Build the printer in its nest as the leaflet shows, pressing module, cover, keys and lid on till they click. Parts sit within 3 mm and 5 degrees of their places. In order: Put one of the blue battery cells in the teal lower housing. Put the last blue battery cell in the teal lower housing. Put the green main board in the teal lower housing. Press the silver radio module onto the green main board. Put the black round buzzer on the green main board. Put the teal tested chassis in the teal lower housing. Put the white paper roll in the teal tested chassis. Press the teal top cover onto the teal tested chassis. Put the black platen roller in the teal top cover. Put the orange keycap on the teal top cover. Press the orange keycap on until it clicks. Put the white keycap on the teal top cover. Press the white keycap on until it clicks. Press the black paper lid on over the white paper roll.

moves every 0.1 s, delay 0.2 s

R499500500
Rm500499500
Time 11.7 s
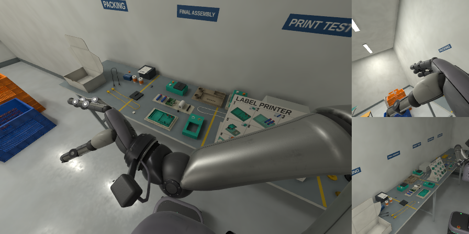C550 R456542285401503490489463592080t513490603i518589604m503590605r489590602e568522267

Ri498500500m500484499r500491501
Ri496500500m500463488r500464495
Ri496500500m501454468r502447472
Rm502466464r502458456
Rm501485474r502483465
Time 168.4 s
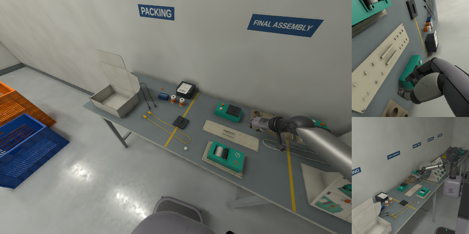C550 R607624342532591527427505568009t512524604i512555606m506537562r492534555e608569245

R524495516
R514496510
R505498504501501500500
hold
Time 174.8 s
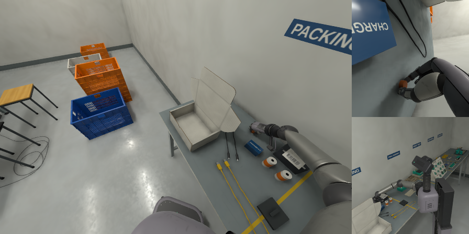C550 R620651352531590529433499575006t512525605i513551606m506537562r492534555e602584258

R499479500m500500497
R497464494t501506499r500500498
R493454482500499500500m500500497r500501498e514475472
R487455466e518474454
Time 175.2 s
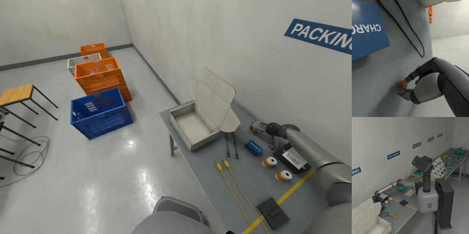C550 R620646352531590529433500574007t513525604i513551605m506537558r492534552e604580256

R480464449500498500500e517482439
R476475437499498500500t501507498i501494498r500501499
R473481431499497500500t501508498i501493498m500500499
R473483430t500509498i501492498m500500498r500501498
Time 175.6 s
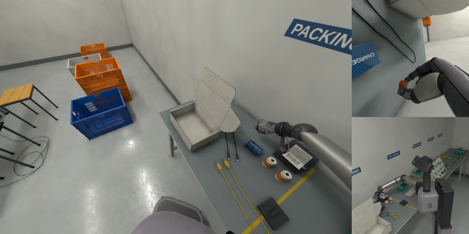C550 R614633336531590529432500573006t513525605i513551605m506537556r492535550e609573237

R472484431500497500500t500510497i501490497m500500498
R473484432t501511497i502489497m500500498r500501498
R474484432499497501500i502488496m500501498
R476485438
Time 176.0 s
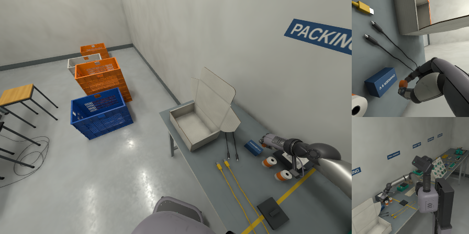C550 R606627315531590530430500571006t512526604i513551605m506537555r492536548e609574217

R480487448499498500500r500500499
R485491462
R490494475499498500500e485503476
R494497487
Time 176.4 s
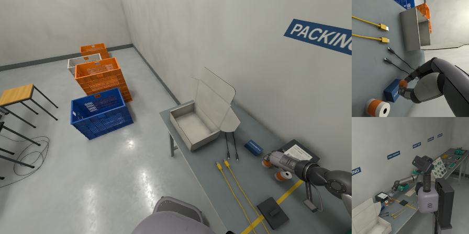C550 R597622293530590531428500570006t513526604i513551605m506538553r492536547e599581192

Rt501508498i501492498
R499500499t501505499i501495499m500500501r500500501
Rm500499502r500499502
hold
